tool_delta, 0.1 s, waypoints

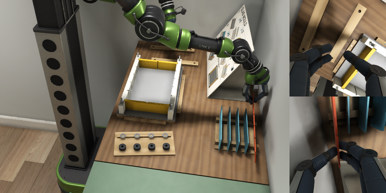R 434 874 1018, 8 100 -2, -98 8 20, 0, tips 0 -7 144, 12 7 146, -12 7 146. L 126 823 1433, 12 99 8, 26 4 -97, 22, tips 0 20 145, 12 -19 146, -12 -19 146. Base. Camera 1833, 0 64 76, 100 0 0

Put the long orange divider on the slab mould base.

R493509459500500500500t500523486i500481490m500481489 L500500500499500500501t500500500i500500500m500500500
